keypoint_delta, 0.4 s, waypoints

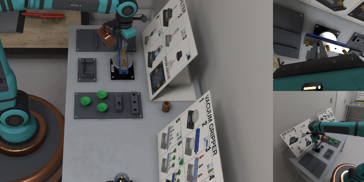R 29 1266 1394, 0 100 0, 56 0 -83, 8. Camera 1370, 5 74 67, 100 -7 0

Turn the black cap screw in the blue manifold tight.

R500500500492500512509500487
